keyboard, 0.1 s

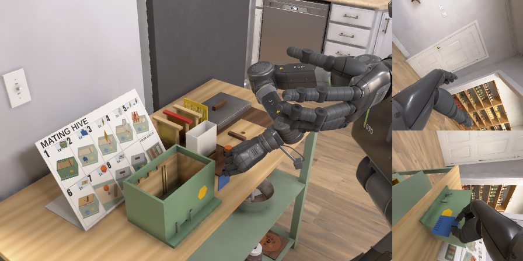R 95 744 958, -57 70 43, -62 -2 -79, 2, tips 15 36 124, 16 60 125, 7 45 63, -10 42 56, -22 42 50. L 129 221 494, -97 -16 20, 23 -16 96, 96, tips 15 12 123, 21 -106 124, 4 -106 125, -13 -107 122, -28 -104 102. Camera 889, 0 53 85, 100 0 0

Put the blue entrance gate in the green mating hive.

R> a15 f1 s17 k1 j2 x2
